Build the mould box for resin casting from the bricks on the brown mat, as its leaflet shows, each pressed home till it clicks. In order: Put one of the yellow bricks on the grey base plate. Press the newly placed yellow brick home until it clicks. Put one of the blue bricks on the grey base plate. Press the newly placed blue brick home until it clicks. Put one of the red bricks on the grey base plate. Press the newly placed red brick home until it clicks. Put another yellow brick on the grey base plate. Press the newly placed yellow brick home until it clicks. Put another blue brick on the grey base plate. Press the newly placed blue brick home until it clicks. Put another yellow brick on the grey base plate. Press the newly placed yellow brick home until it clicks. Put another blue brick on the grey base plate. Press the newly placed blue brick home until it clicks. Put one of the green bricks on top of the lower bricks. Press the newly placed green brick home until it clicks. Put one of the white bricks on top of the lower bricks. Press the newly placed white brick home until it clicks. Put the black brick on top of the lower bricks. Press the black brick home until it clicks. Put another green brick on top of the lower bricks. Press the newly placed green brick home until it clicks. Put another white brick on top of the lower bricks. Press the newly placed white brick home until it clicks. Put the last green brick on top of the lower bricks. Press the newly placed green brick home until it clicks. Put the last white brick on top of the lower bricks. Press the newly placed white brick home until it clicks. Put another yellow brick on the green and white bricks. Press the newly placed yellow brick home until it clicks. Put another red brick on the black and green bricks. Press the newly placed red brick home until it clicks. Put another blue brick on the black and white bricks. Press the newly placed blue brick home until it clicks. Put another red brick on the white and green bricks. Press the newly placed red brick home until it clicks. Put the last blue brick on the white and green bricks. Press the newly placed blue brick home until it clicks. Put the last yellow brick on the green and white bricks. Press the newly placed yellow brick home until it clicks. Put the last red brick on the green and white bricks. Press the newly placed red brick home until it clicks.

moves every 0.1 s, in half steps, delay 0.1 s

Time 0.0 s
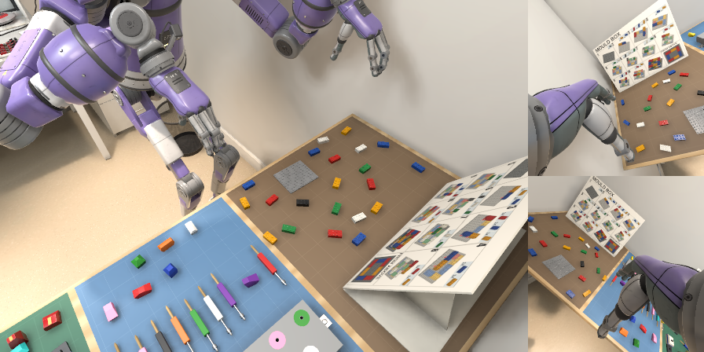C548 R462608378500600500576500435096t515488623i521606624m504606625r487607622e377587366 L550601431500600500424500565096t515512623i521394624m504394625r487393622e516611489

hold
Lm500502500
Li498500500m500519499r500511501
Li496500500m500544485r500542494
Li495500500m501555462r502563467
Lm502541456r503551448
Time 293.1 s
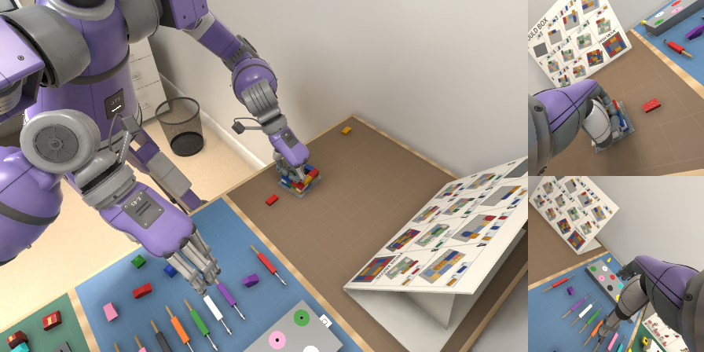C548 R464608308500600500586500449096t515488623i521606624m504606625r487607622e383587282 L510657388500600499424500565000t518462604i519444605m506456564r490457557e475619477

Lt500503501i499497502m500501504r500501504
L499506502m500501504r500501504
L497500503m500500504r500501503
L497500505m500500503r500501502
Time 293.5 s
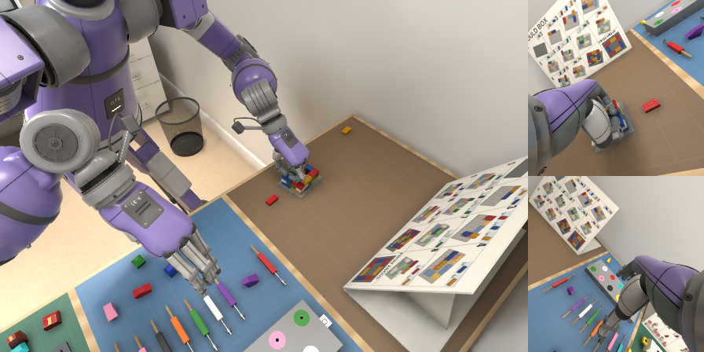C548 R464608308500600500586500449096t515488623i521606624m504606625r487607622e383587282 L510657388500600499424500565000t518463605i519443605m507457568r490459561e475619477

L497514505t500502501m500500503r500501502
L497530503t500502501i500498501m500501503r500500504
L495534503i499497503m500500502r500500503
L495536503t500502503m500500502
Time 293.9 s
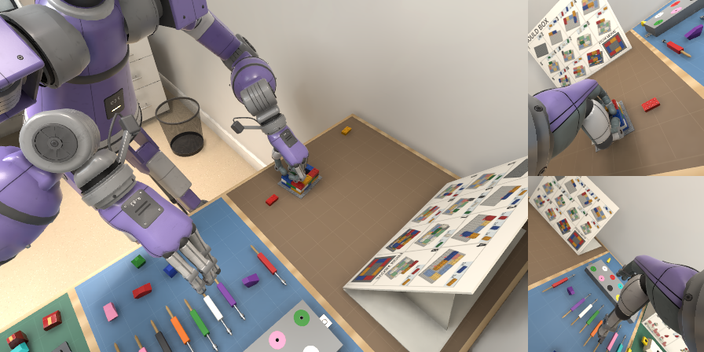C548 R464608308500600500586500449096t515488623i521606624m504606625r487607622e383587282 L509657388501600499424502565000t518464603i519441605m507457572r490460565e474619478

L495536503i499497505
Lt500503505
Lt500504505i499497506
Li499496506
hold
L495536503t500504506
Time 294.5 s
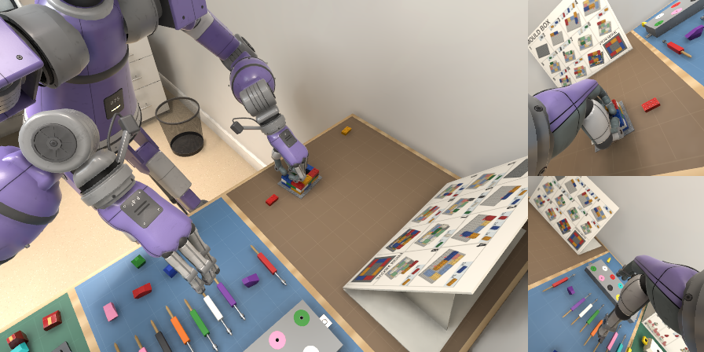C548 R464608308500600500586500449096t515488623i521606624m504606625r487607622e383587282 L509657388502600498424502565000t517465604i519442605m507457574r490460566e474619478

L497528503t500505506i499495507
L499520502i498495507
L500514500t500506507i498494508
L500510500t500506506i498493507
L500510500t500506505i498492506
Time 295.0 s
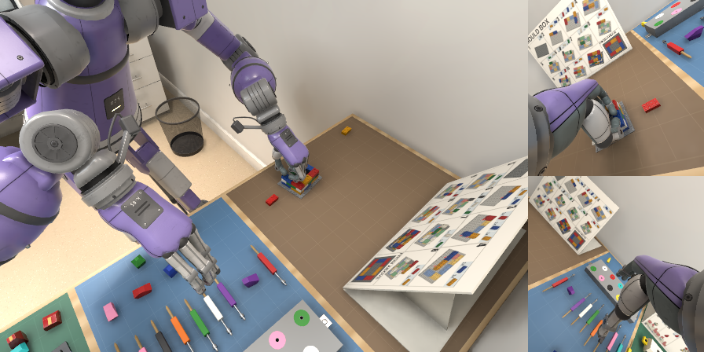C548 R464608308500600500586500449096t515488623i521606624m504606625r487607622e383587282 L509657388501600499424501565000t517465606i519443607m507457574r490460566e475619478

Li498491505
Lt500506503i498491504
hold
L500512502t500506502i498491503
L500500502t500511503i498487503
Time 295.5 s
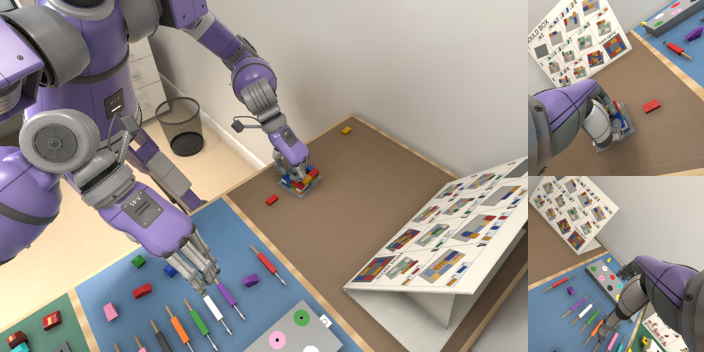C548 R464608308500600500586500449096t515488623i521606624m504606625r487607622e383587282 L510656388500600499424501565002t517466608i518441609m507457574r490460566e475619477

L500488502502506500500i498487502
L500490500502536500500t501508501i499493500
L500494498500568500500t500499497i501504497
L500500498500586500500t500495496i501507497
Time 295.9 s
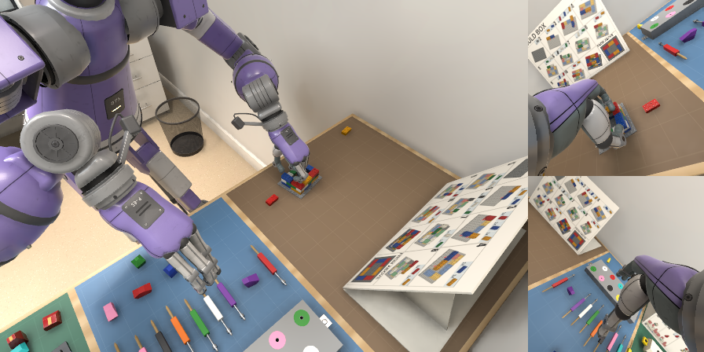C548 R464608308500600500586500449096t515488623i521606624m504606625r487607622e383587282 L509655388500600501436500577019t518477610i516429611m507457574r490460566e480613481

L500500498498592500500t500494497
L500500498499592502500i501503499
L500498498499592502500t500498498
L500498498498592500500t500499499
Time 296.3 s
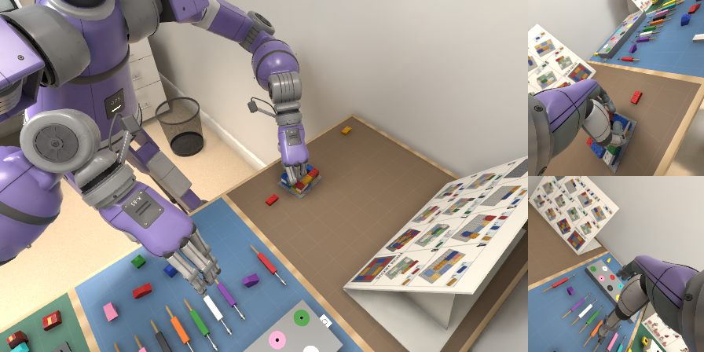C548 R464608308500600500586500449096t515488623i521606624m504606625r487607622e383587282 L509655387500600501494499600009t518471607i518435608m507457574r490460566e491602482

L499500496498594500500
L499500496500592500500
L499500496500586500500
L500504498500554502500
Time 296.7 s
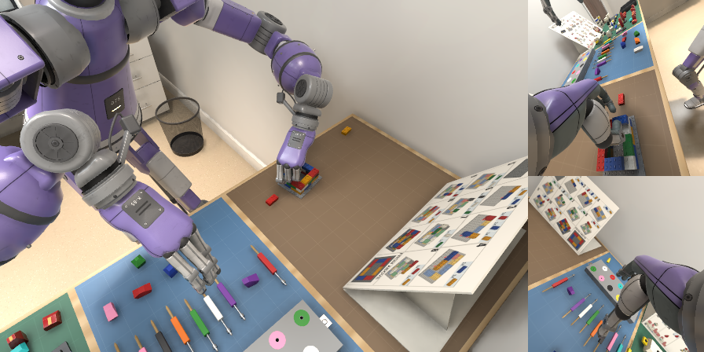C548 R464608308500600500586500449096t515488623i521606624m504606625r487607622e383587282 L509655387501600500556500583009t518470606i518436608m507457574r490460566e498603471

L500510500500522502500
L500518500
L500524500
L500518500
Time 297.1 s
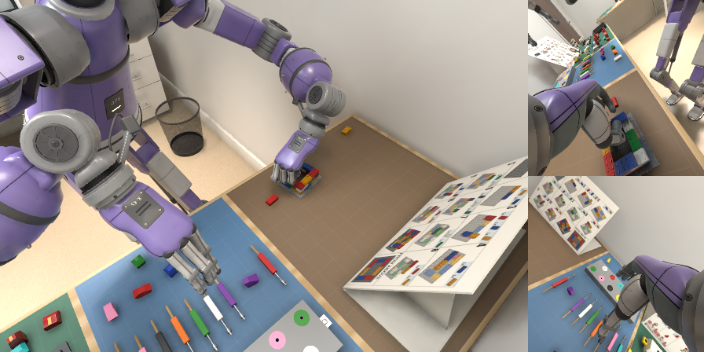C548 R464608308500600500586500449096t515488623i521606624m504606625r487607622e383587282 L509657387500600500569500572009t518470606i518436608m507457574r490460566e499604468

hold
hold
hold
Lt500496501i500505500
hold
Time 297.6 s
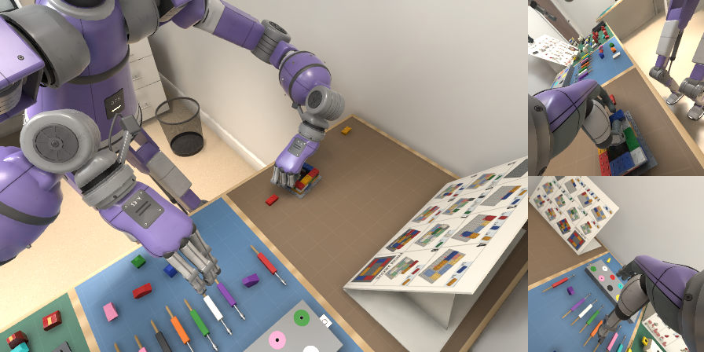C548 R464608308500600500586500449096t515488623i521606624m504606625r487607622e383587282 L509659387500600500569500572008t518470606i518436608m507457574r490460566e498605468

Li500505500
Lt500502499i500501499
Lt500499498i501504498m500499499r500500499
Lt500495496i501506496m500500497r500500497
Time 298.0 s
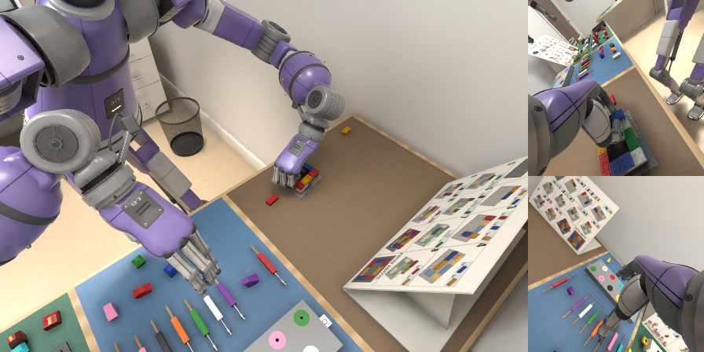C548 R464608308500600500586500449096t515488623i521606624m504606625r487607622e383587282 L509659387500600500569500572005t517468607i518439609m507457574r490460566e498604468

Lt501493497i501507497m500500497
Li501506497m500500497r500500497
Lt501493497i502508496m500500497r500500497
Lm500500497
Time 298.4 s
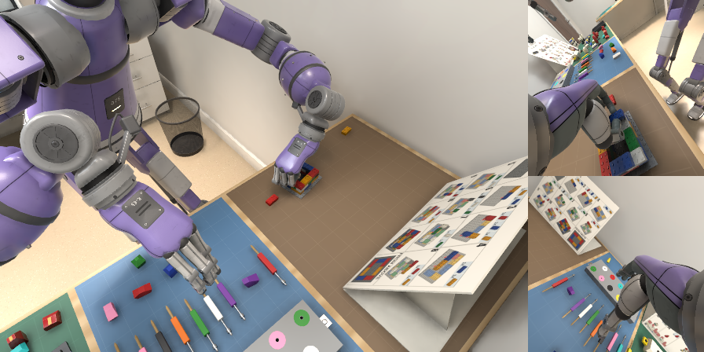C548 R464608308500600500586500449096t515488623i521606624m504606625r487607622e383587282 L509659387500600500569500572004t518467606i518440608m507457570r490460562e498604468

Lm500500497r500500497
hold
Lt500493497m500500497r500499497
hold
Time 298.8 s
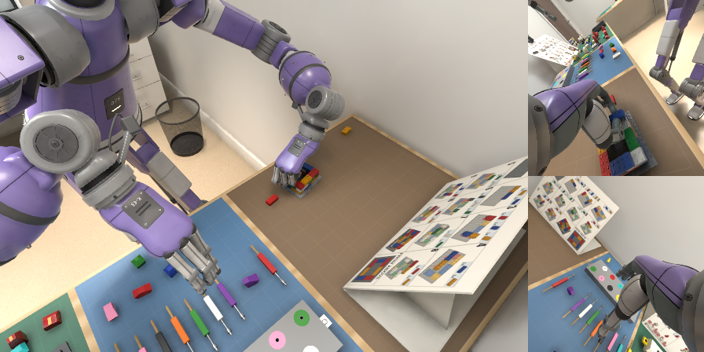C548 R464608308500600500586500449096t515488623i521606624m504606625r487607622e383587282 L509659387500600500569500572003t518467606i519440608m507457567r490460559e498604468

hold
L502498500500492500500m500499498r500499499
L506496501500486500500
L504500501500488500500
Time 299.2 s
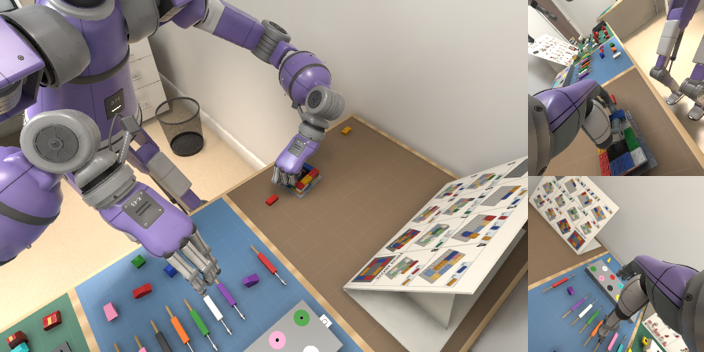C548 R464608308500600500586500449096t515488623i521606624m504606625r487607622e383587282 L509659387500600500568500574003t518467606i519440608m507456564r490458557e498604468

L502506501m500499499r499499499
L500508500
hold
L500498502
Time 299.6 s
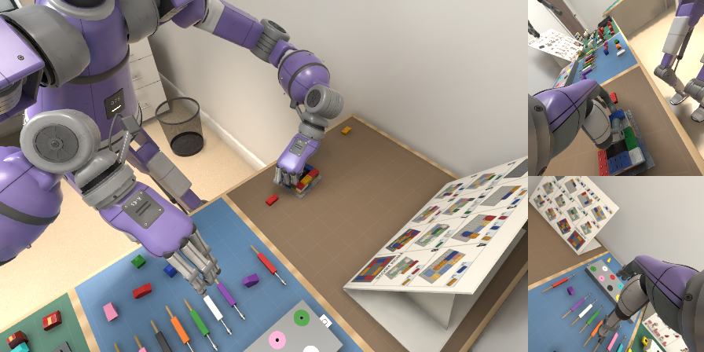C548 R464608308500600500586500449096t515488623i521606624m504606625r487607622e383587282 L510659387500600500564500577004t518467606i519440608m507455563r489457556e498604469

L500492502
L500492500
hold
hold
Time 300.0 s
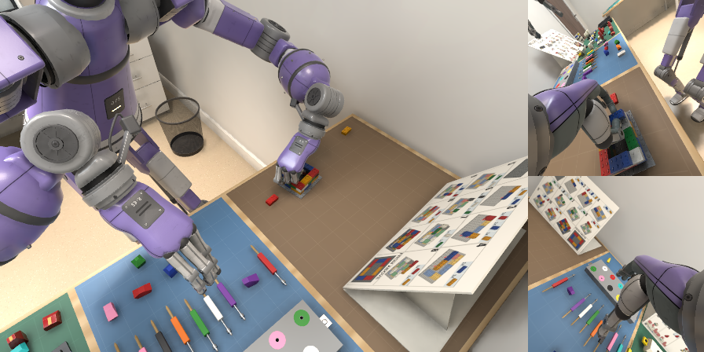C548 R464608308500600500586500449096t515488623i521606624m504606625r487607622e383587282 L510658387500600500564500577004t518467606i519440608m507455563r489457556e498604470

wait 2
L502502500500500498500
L502504500
L500508500
L500508500
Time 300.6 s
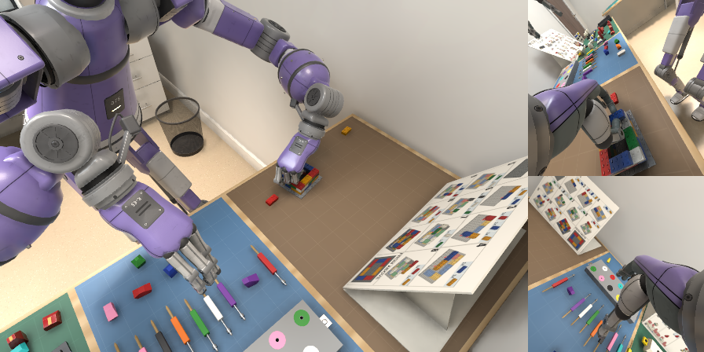C548 R464608308500600500586500449096t515488623i521606624m504606625r487607622e383587282 L510659387501600500564500577004t518467606i519440608m507455563r489457556e498604470

L500506500
L500498500
L500492500
L500490500
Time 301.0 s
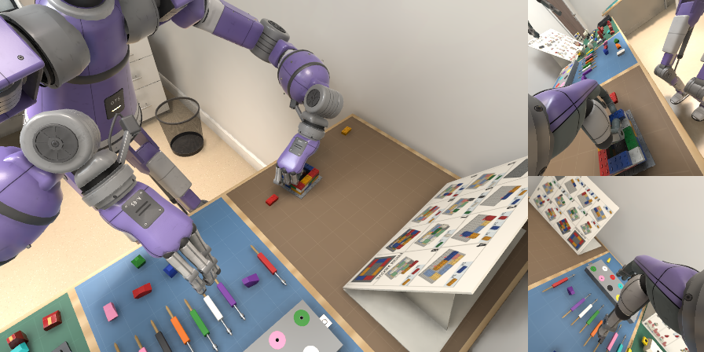C548 R464608308500600500586500449096t515488623i521606624m504606625r487607622e383587282 L510658387500600500564500577004t518467606i519440608m507455563r489457556e498604470

hold
hold
Lt502493497
hold
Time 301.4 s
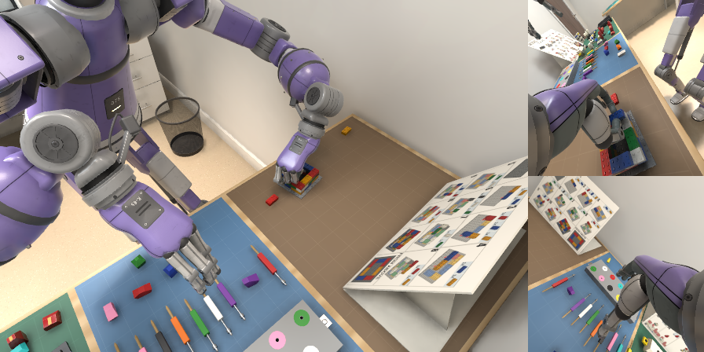C548 R464608308500600500586500449096t515488623i521606624m504606625r487607622e383587282 L510658387500600500564500577004t518467606i519440608m507455563r489457556e498604470

L502502500500496500500
L502504500500494500500
L500506500
L500508500
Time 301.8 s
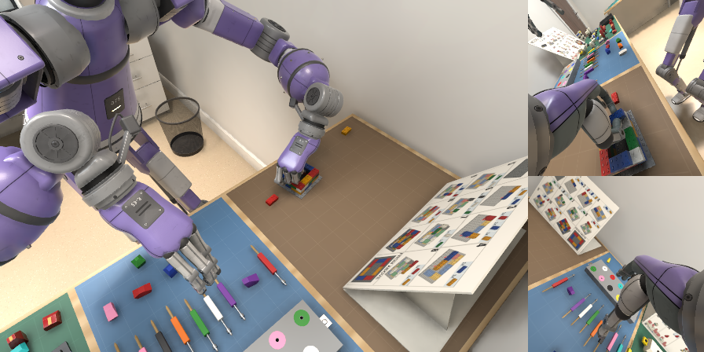C548 R464608308500600500586500449096t515488623i521606624m504606625r487607622e383587282 L510658387501600500562500579004t519467606i519441608m507455563r489457556e498604470

L500508500
L500506500
L500498500
L500492500
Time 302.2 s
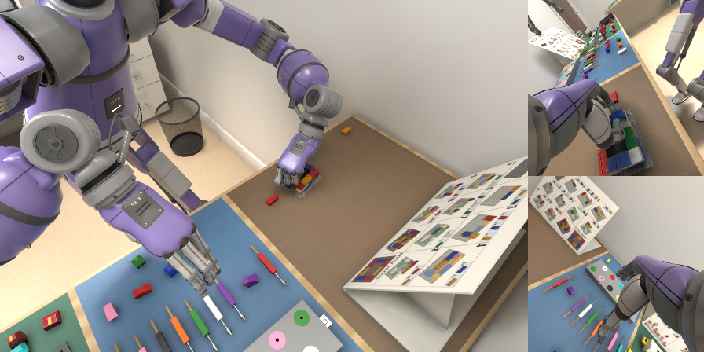C548 R464608308500600500586500449096t515488623i521606624m504606625r487607622e383587282 L510659387500600500562500579004t519467606i519441608m507455563r489457556e497604470

L500492500
hold
hold
L500500498500506500500
L500502498500514500500
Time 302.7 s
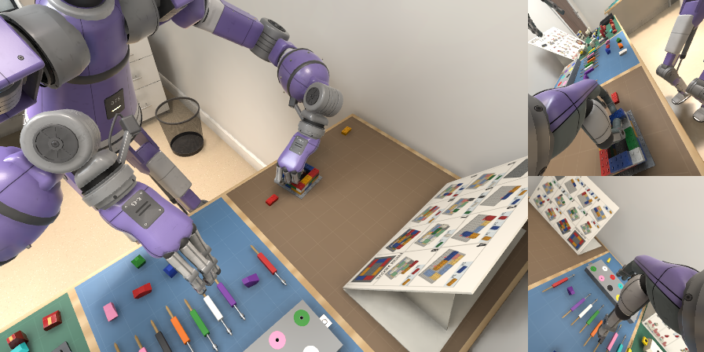C548 R464608308500600500586500449096t515488623i521606624m504606625r487607622e383587282 L510658387501600500562500579004t519467606i519441608m507455563r489457556e498604470

L500504498500512500500
L500508498
L500508500
hold
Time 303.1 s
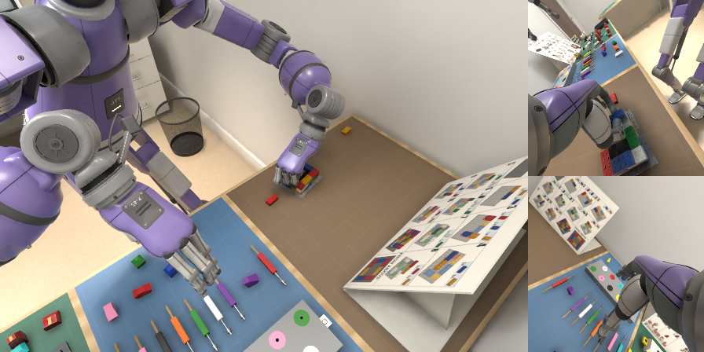C548 R464608308500600500586500449096t515488623i521606624m504606625r487607622e383587282 L510659386500600500567500574004t519467606i519441608m507455563r489457556e498605468

L500496500
L500492500
L500490500
hold
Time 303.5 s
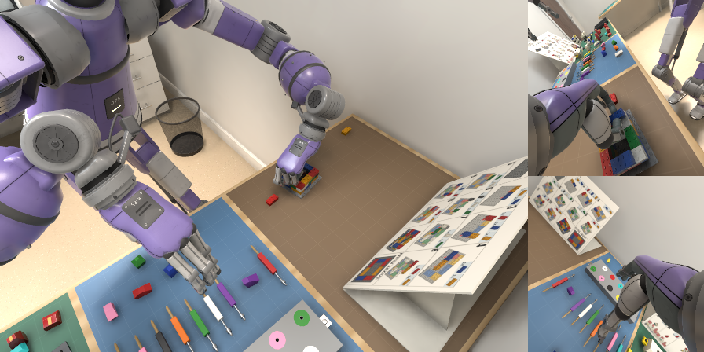C548 R464608308500600500586500449096t515488623i521606624m504606625r487607622e383587282 L510658386501600500567500574004t519467606i519441608m507455563r489457556e498604468

hold
hold
L500504500
L500508500
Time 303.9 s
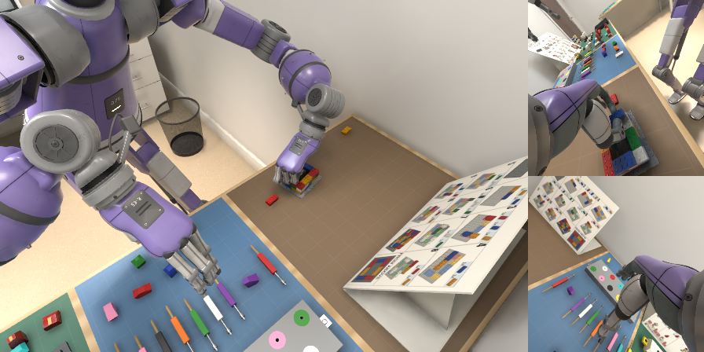C548 R464608308500600500586500449096t515488623i521606624m504606625r487607622e383587282 L510658386501600500567500574004t519467606i519441608m507455563r489457556e498604468

hold
hold
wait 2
L500502500
hold
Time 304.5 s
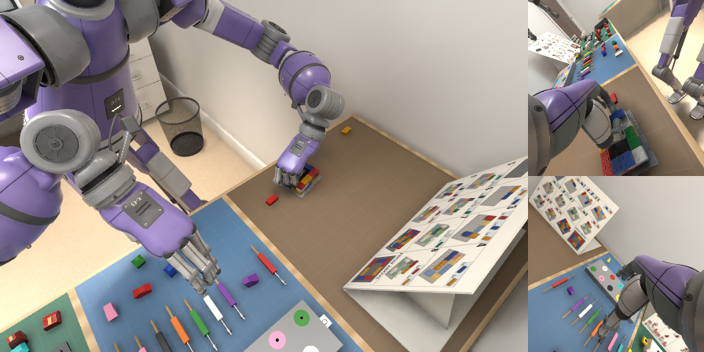C548 R464608308500600500586500449096t515488623i521606624m504606625r487607622e383587282 L510659386501600500567500574004t519467606i519441608m507455563r489457556e498605468

hold
L502502501
hold
L500504502
L500504500
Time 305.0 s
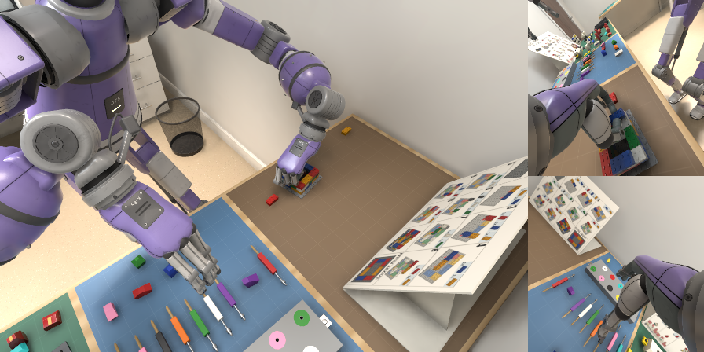C548 R464608308500600500586500449096t515488623i521606624m504606625r487607622e383587282 L510659387501600500567500574004t519467606i519441607m507455563r489457556e498605468

L500498500
L500490500
L500490500
hold
hold
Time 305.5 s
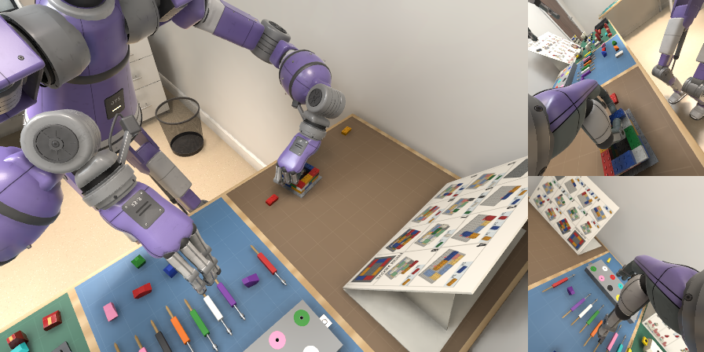C548 R464608308500600500586500449096t515488623i521606624m504606625r487607622e383587282 L510658387501600500567500574004t519467606i519441608m507455563r489457556e498604468

hold
L502502500
L502504500500502500500
L502504500
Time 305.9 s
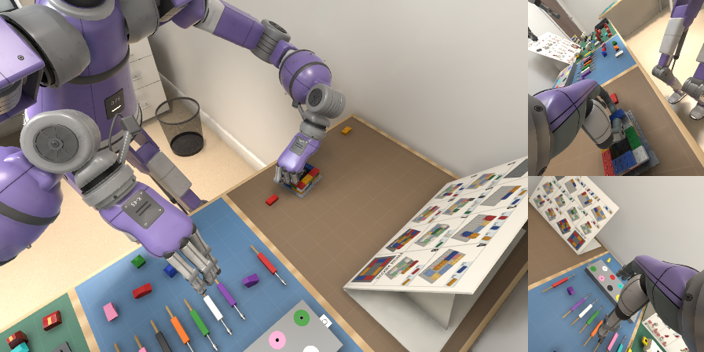C548 R464608308500600500586500449096t515488623i521606624m504606625r487607622e383587282 L510658387501600500567500574004t519467606i519441608m507455563r489457556e498604468

L500504500
Lt499492497i500508497
hold
hold
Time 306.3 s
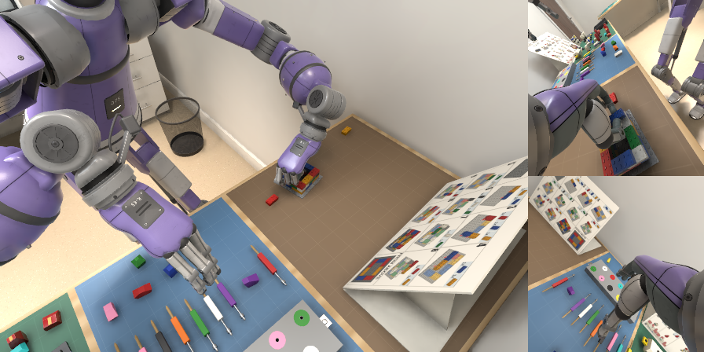C548 R464608308500600500586500449096t515488623i521606624m504606625r487607622e383587282 L510659387500600500567500574004t519467606i518441608m507455563r489457556e498605468

hold
hold
L500502500
hold
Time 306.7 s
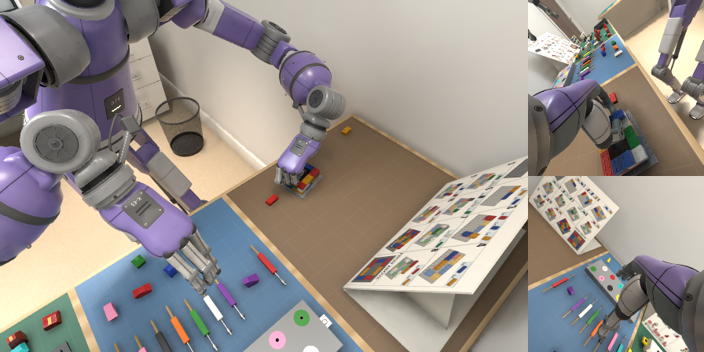C548 R464608308500600500586500449096t515488623i521606624m504606625r487607622e383587282 L510659387501600500567500574004t518467607i518441608m507455563r489457556e498605468

hold
L500502498
L500504498
L500506498
L500510500
hold
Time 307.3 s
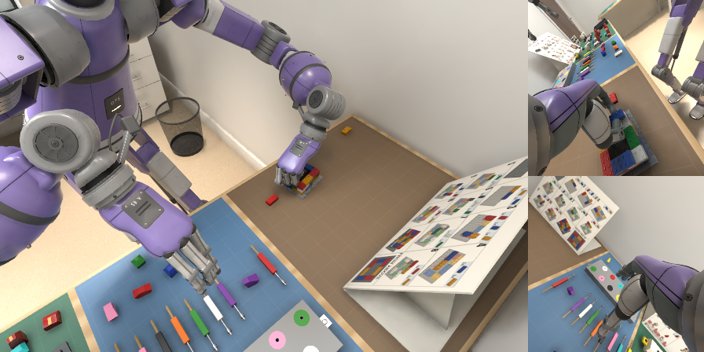C548 R464608308500600500586500449096t515488623i521606624m504606625r487607622e383587282 L510659386501600500567500574004t518467607i518441608m507455563r489457556e498605468

L500506500500500500500
L500500500
L500492500
L500492500
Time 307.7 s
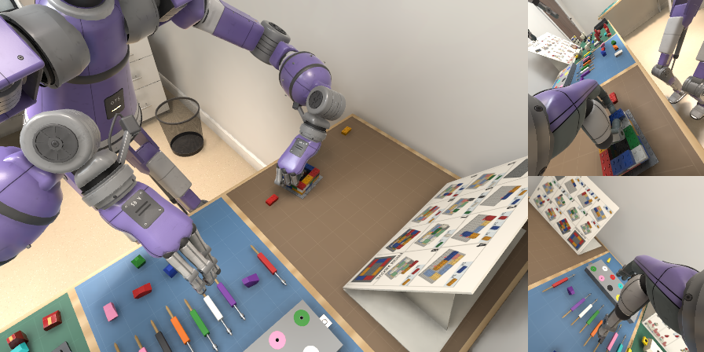C548 R464608308500600500586500449096t515488623i521606624m504606625r487607622e383587282 L510659386500600500567500574004t518467607i518441608m507455563r489457556e498605468

hold
hold
L500500500500498500500
L500502500500494500500
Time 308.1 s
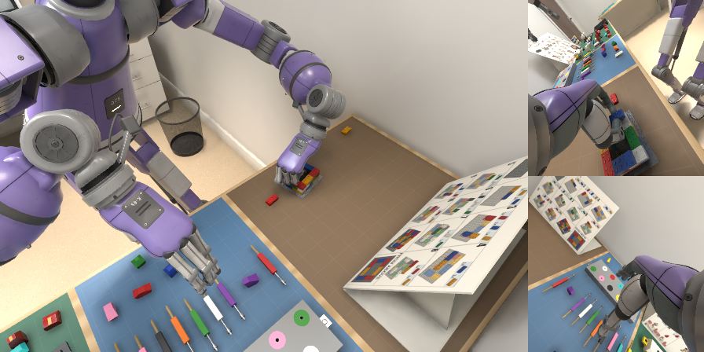C548 R464608308500600500586500449096t515488623i521606624m504606625r487607622e383587282 L510658386501600500567500574004t518467607i518441609m507455563r489457556e498605468

hold
L500504500
hold
hold
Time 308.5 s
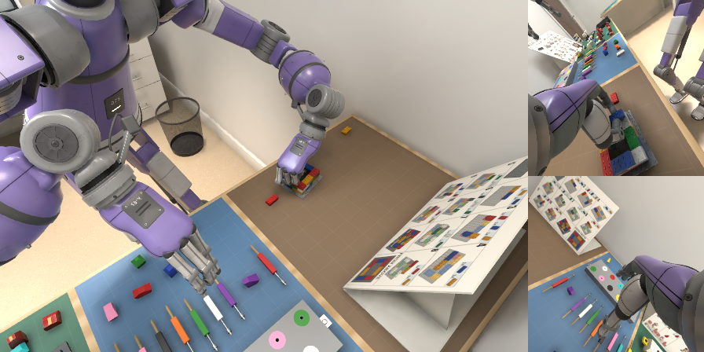C548 R464608308500600500586500449096t515488623i521606624m504606625r487607622e383587282 L510659386501600500565500576004t518467607i518441609m507455563r489457556e498605469

hold
L498502500
L498504500
L500506500
hold
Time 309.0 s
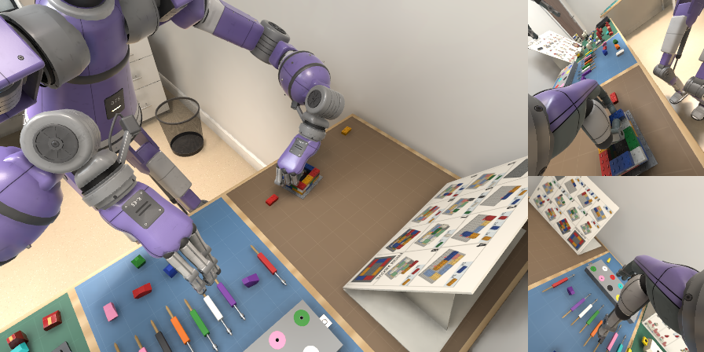C548 R464608308500600500586500449096t515488623i521606624m504606625r487607622e383587282 L510659386501600499566500576004t518467607i518441608m507455563r489457556e498605468

L500500500
L500492500
hold
hold
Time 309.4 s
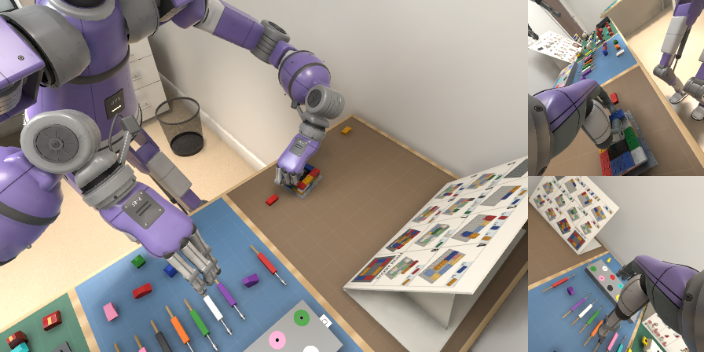C548 R464608308500600500586500449096t515488623i521606624m504606625r487607622e383587282 L510658386501600500565500576004t518467607i518441609m507455563r489457556e498605469

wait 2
L500502500
L500504500
hold
L500502500
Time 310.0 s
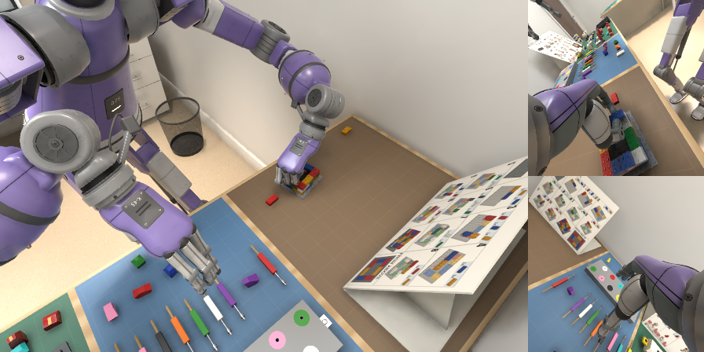C548 R464608308500600500586500449096t515488623i521606624m504606625r487607622e383587282 L510658386501600500565500576004t518467607i518441609m507455563r489457556e498605469

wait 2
L500500500500498500500
L500502500500496500500
hold
L500504500
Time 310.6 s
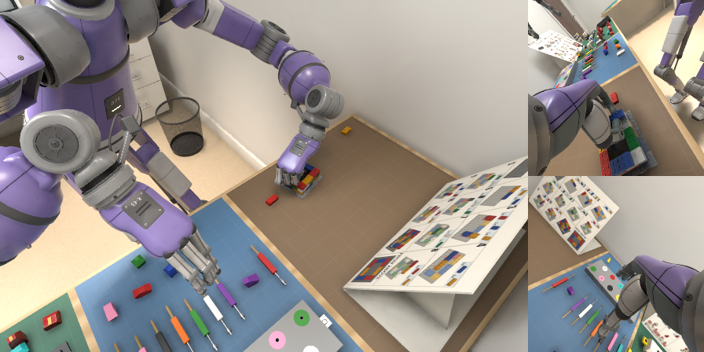C548 R464608308500600500586500449096t515488623i521606624m504606625r487607622e383587282 L510659386501600500564500577004t518467607i518441609m507455563r489457556e498605469

L500504498
L500506500
L500500500
L500492500
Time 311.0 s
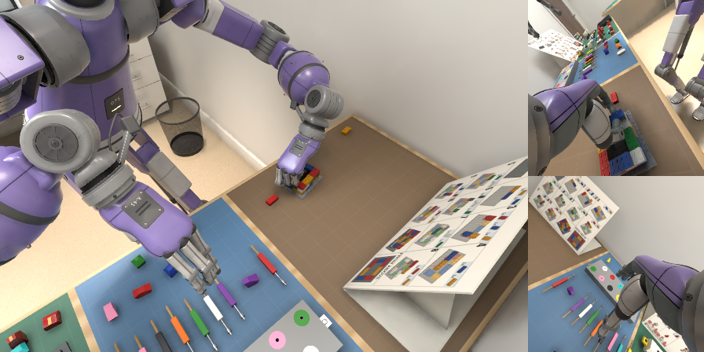C548 R464608308500600500586500449096t515488623i521606624m504606625r487607622e383587282 L510659386501600499564500577004t518467606i518441608m507455563r489457556e498605469

hold
hold
hold
L500500500500498500500
L500502500500494500500t501493497i502508495
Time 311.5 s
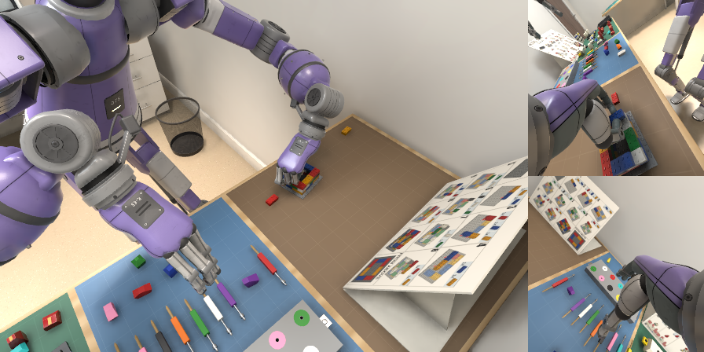C548 R464608308500600500586500449096t515488623i521606624m504606625r487607622e383587282 L510658386501600500564500577004t518467607i518441609m507455563r489457556e498605469

L500504500
L500504500
hold
L500502500
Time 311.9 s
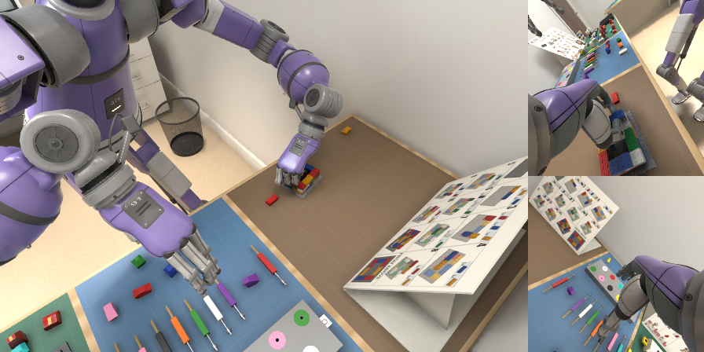C548 R464608308500600500586500449096t515488623i521606624m504606625r487607622e383587282 L510659386501600500562500578004t518467607i519441608m507455563r489457556e497605469

hold
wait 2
L502502500
hold
hold
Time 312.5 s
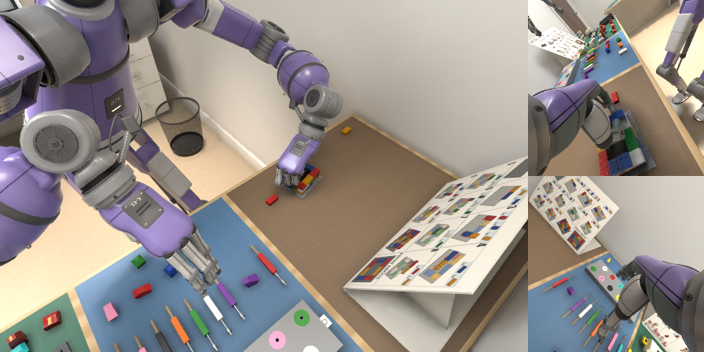C548 R464608308500600500586500449096t515488623i521606624m504606625r487607622e383587282 L510659386501600500562500578004t518467607i519441608m507455563r489457556e497605469

hold
L500502502
L500504502
L500506502
L500500502
L500492500
L500492500
hold
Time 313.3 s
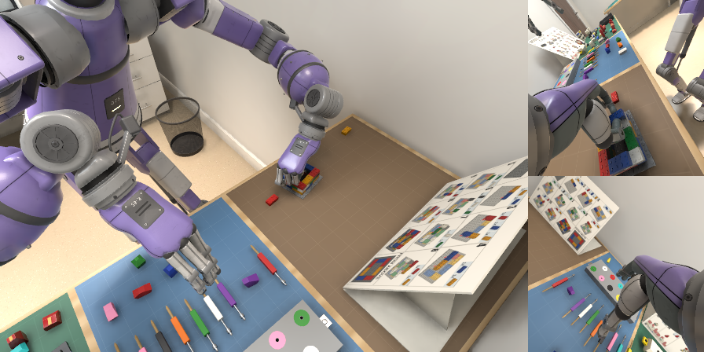C548 R464608308500600500586500449096t515488623i521606624m504606625r487607622e383587282 L510658386501600500562500578004t518467606i519441608m507455563r489457556e497605469

L500498500
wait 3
L502502500
hold
L501504498
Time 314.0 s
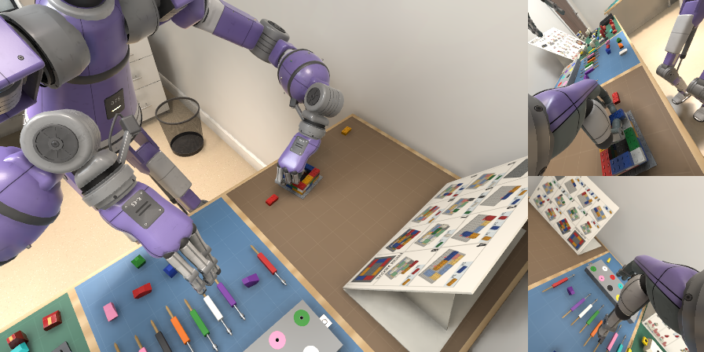C548 R464608308500600500586500449096t515488623i521606624m504606625r487607622e383587282 L511658386501600500562500578004t518467606i519441608m507455563r489457556e498605469

hold
hold
hold
L500500500500504500500
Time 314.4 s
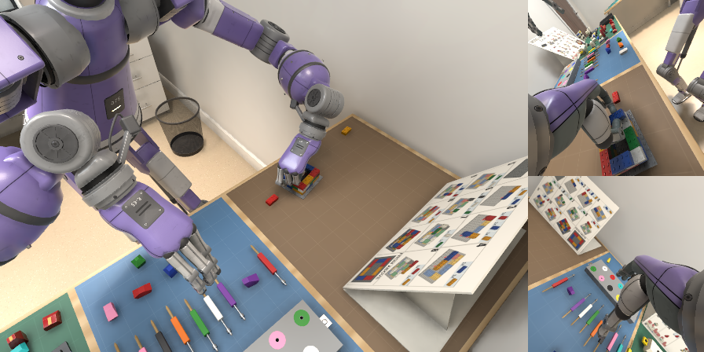C548 R464608308500600500586500449096t515488623i521606624m504606625r487607622e383587282 L511659386501600500562500578004t518467606i519441608m507455563r489457556e498605469

L500500500500508500500
L500502498
hold
hold
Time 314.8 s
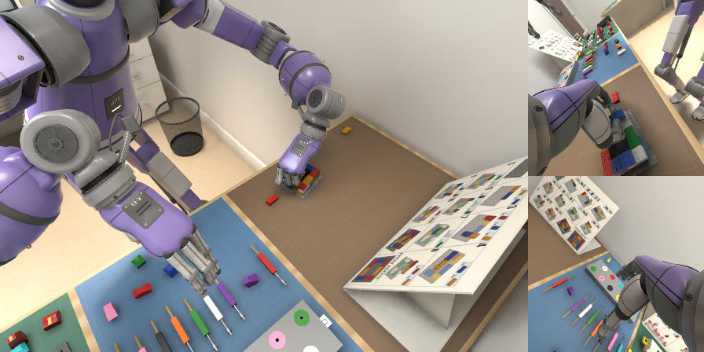C548 R464608308500600500586500449096t515488623i521606624m504606625r487607622e383587282 L511659386501600500565500576004t518467606i519441608m507455563r489457556e498605468

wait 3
L500502500
L500504500
L500506500
hold
L498498500
